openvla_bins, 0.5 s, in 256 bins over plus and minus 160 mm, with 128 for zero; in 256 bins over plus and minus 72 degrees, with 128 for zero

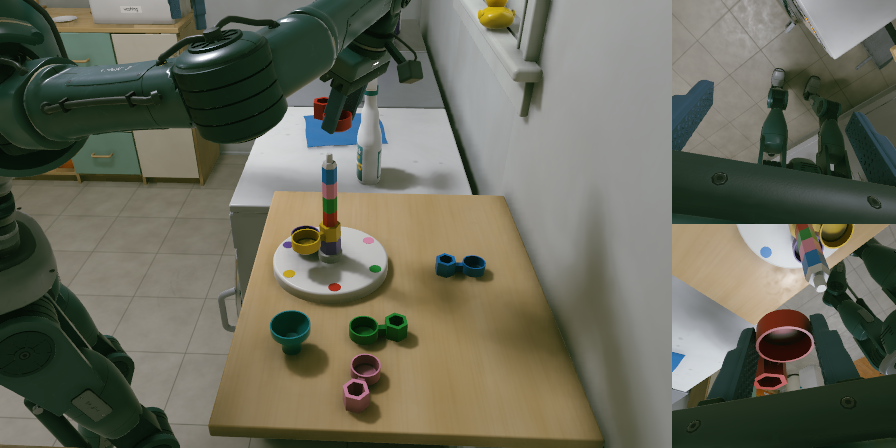R 5 -160 824, -27 68 68, -54 48 -69, 43. L -305 -425 1128, 0 84 55, 60 43 -67, 110. Base. Camera 573, 0 -84 -55

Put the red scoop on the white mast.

121 162 82 128 155 146 76 128 128 128 128 128 128 255 128 128 128
